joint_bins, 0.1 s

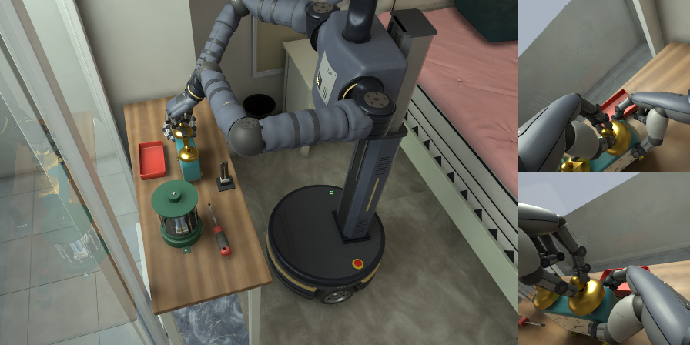R joints 83 47 -117 96 64 10 89, 567 -69 88, -9 88 -46, 99 10 0, 52, tips 16 13 124, 24 80 125, 7 80 125, -10 43 56, -22 42 51. L joints 93 10 -96 92 56 -80 86, 563 -55 154, 0 1 -100, -100 2 1, 8, tips 16 -35 125, 24 -58 125, 6 -59 125, -10 -40 59, -21 -41 54. Torso joints 666. Base. Camera 517 990 1124, -13 -63 -77, -98 18 1

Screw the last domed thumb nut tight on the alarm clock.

128 128 128 128 128 128 128 100 128 128 128 128 128 128 128 128 128 128 128 128 128 128 128 126 137 131 128 138 150 86 0 128 128 128 128 128 128 128 128 128 128 128 127 128 128 127 128 128 128 128
